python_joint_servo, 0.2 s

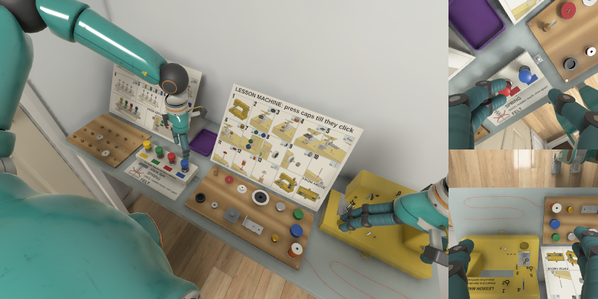R joints -52 104 90 105 -71 102 112, 355 -467 245, 0 0 -100, 0 100 0, 126, tips 0 -75 146, 12 74 147, -12 74 147. L joints 145 50 -117 109 -58 60 -62, 439 69 144, -1 0 -100, -67 -74 0, 54, tips 0 42 146, 12 -30 147, -12 -30 147. Torso joints 423. Base. Camera 78 -225 656, 61 25 -75, 44 -90 6
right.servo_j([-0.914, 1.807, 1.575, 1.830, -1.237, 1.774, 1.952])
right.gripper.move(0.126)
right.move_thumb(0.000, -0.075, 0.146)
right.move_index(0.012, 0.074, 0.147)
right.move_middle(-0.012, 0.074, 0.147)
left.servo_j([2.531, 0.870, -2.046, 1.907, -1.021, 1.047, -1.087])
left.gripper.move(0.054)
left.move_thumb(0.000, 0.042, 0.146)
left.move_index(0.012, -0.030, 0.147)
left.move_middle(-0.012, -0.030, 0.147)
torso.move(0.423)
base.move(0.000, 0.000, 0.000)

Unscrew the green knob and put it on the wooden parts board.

right.servo_j([-0.916, 1.808, 1.572, 1.831, -1.238, 1.771, 1.952])
left.servo_j([2.520, 0.906, -2.050, 1.929, -1.043, 1.048, -1.225])
left.gripper.move(0.039)
left.move_thumb(0.000, 0.030, 0.146)
left.move_index(0.012, -0.025, 0.147)
left.move_middle(-0.012, -0.025, 0.147)
